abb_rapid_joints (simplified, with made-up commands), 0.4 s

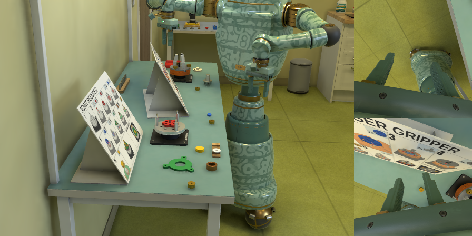R joints 104 60 -87 114 -124 120 -147, 422 -280 1108, 1 -1 -100, -32 -95 1, 35. L joints 87 48 -92 103 113 -99 76, 467 236 965, 0 0 -100, -17 -99 0, 66. Torso joints 368. Base. Camera 2109 893 1538, -78 -51 -37, -55 83 2
T_ROB_R: MoveAbsJ [104.1,59.7,-87.4,114.5,-123.6,120.4,-147.2], v10, fine, tool0;
T_ROB_R: g_MoveTo 35.0;
T_ROB_L: MoveAbsJ [87.0,48.3,-92.4,103.2,113.0,-99.4,76.3], v10, fine, tool0;
T_ROB_L: g_MoveTo 65.7;
Set_torso [368.3];
Set_base [0.0,0.0,0.0];

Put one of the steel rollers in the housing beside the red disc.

T_ROB_R: MoveAbsJ [110.3,63.9,-91.6,95.9,-128.8,125.8,-151.3], v300, fine, tool0;
T_ROB_R: g_MoveTo 21.4;
